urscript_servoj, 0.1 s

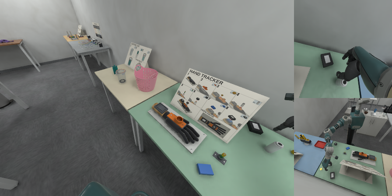R joints 71 51 -59 68 49 -70 56, 705 -397 910, 10 13 -99, 79 -62 0, 31, tips 15 15 124, 15 79 125, 6 43 74, -10 40 66, -22 39 59. Torso joints 617. Base. Camera 126 38 1347, 65 39 -66, 51 -86 0
servoj([1.2370, 0.8874, -1.0276, 1.1937, 0.8508, -1.2252, 0.9779])
rq_move(172)
set_thumb([0.015, 0.015, 0.124])
set_index([0.015, 0.079, 0.125])
set_middle([0.006, 0.043, 0.074])
set_ring([-0.010, 0.040, 0.066])
set_little([-0.022, 0.039, 0.059])
set_torso([0.617])
set_base([0.000, 0.000, 0.0000])

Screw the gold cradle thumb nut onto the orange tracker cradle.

servoj([1.2333, 0.8916, -1.0301, 1.0532, 0.8634, -1.1616, 0.8070])
rq_move(170)
set_little([-0.021, 0.039, 0.059])
set_base([0.000, 0.000, -0.0003])
